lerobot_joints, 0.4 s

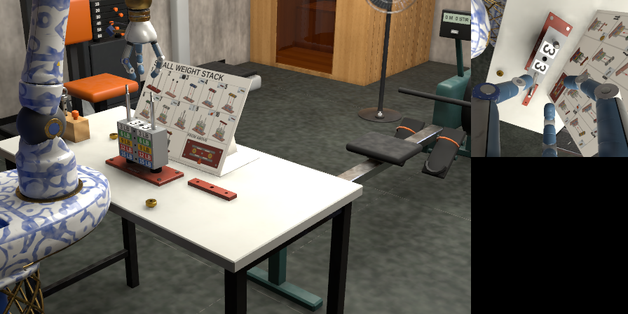R joints 0 8 16 97 -2 75 17, 453 99 299, 0 0 -100, 100 -2 0, 49, tips 0 -35 146, 27 16 146, -27 16 146. Torso joints 512. Base. Camera -669 -1285 773, 68 62 -39, 67 -74 0
{"j1.pos": -0.3, "j2.pos": 8.5, "j3.pos": 15.6, "j4.pos": 97.0, "j5.pos": -2.4, "j6.pos": 74.8, "j7.pos": 17.5, "grip.pos": 35, "thumb_x.pos": 0.0, "thumb_y.pos": -35.2, "thumb_z.pos": 146.3, "index_x.pos": 27.3, "index_y.pos": 15.6, "index_z.pos": 146.0, "middle_x.pos": -27.1, "middle_y.pos": 15.7, "middle_z.pos": 146.0, "t1.pos": 512.2, "forward.pos": 0.0, "left.pos": 0.0, "turn_left.pos": 0.0}

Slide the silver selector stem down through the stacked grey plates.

{"j1.pos": -0.3, "j2.pos": 8.6, "j3.pos": 15.6, "j4.pos": 96.9, "j5.pos": -2.5, "j6.pos": 75.0, "j7.pos": 17.6, "grip.pos": 34, "thumb_x.pos": 0.0, "thumb_y.pos": -32.5, "thumb_z.pos": 146.2, "index_x.pos": 27.5, "index_y.pos": 15.7, "index_z.pos": 147.1, "middle_x.pos": -27.3, "middle_y.pos": 15.8, "middle_z.pos": 147.1, "t1.pos": 512.2, "forward.pos": 0.0, "left.pos": 0.0, "turn_left.pos": 0.0}
